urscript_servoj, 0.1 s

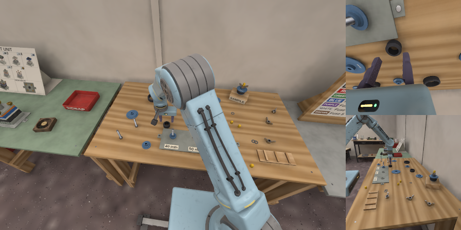R joints -43 41 -12 98 -1 50 10, 494 311 55, -1 0 -100, -5 100 0, 50. Torso joints 508. Base. Camera 17 194 653, 65 8 -76, 12 -99 0
servoj([-0.7565, 0.7137, -0.2019, 1.7118, -0.0210, 0.8696, 0.1706])
rq_move(78)
set_torso([0.508])
set_base([0.000, 0.000, 0.0000])

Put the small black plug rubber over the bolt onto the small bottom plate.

servoj([-0.7530, 0.7228, -0.1976, 1.7203, -0.0124, 0.8478, 0.1714])
